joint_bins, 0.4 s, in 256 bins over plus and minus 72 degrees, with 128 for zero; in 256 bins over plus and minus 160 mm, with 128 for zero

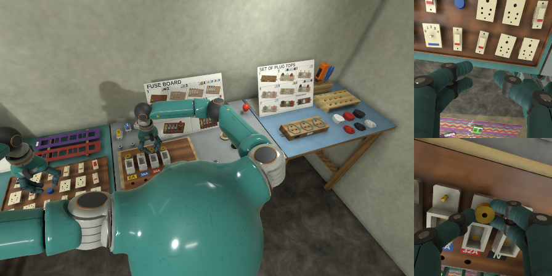R joints 90 20 -74 79 -96 87 -30, 444 61 68, 1 -1 -100, 29 -96 1, 16, tips 0 -17 145, 12 17 147, -12 16 146. L joints 74 116 -70 125 -74 77 -58, 298 436 173, 1 0 -100, 9 -100 0, 25, tips 0 22 145, 12 -21 146, -12 -21 146. Torso joints 485. Base. Camera -252 89 856, 63 -28 -72, -35 -93 6

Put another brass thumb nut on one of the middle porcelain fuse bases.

127 127 127 127 127 127 128 2 128 128 128 128 128 128 128 128 128 128 128 128 128 128 128 128 51 128 128 128 128 128 128 128 128 128 128 128 128 128
